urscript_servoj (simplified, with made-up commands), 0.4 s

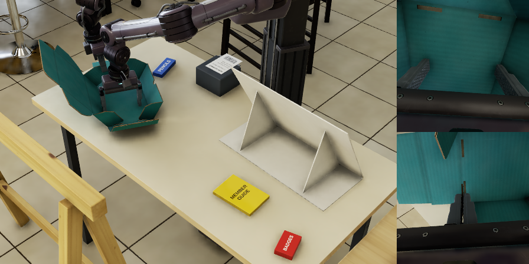R joints 91 12 -114 64 -73 17 142, 542 -90 77, -13 1 -99, 0 100 1, 2. L joints 85 14 -114 74 -64 1 63, 515 66 17, 1 0 -100, 100 2 1, 109. Torso joints 740. Base. Camera 747 1657 1240, -23 -73 -65, -95 30 0
right: servoj([1.5864, 0.2089, -1.9898, 1.1113, -1.2702, 0.3009, 2.4844])
right: rq_move(250)
left: servoj([1.4795, 0.2397, -1.9888, 1.2891, -1.1225, 0.0212, 1.0910])
left: rq_move(1)
set_torso([0.740])
set_base([0.000, 0.000, 0.0000])

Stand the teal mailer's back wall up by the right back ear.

right: servoj([1.5830, 0.1945, -1.9969, 1.0969, -1.2749, 0.3048, 2.4758])
right: rq_move(255)
left: servoj([1.4873, 0.2475, -1.9772, 1.3001, -1.1433, 0.0397, 1.0914])
left: rq_move(0)
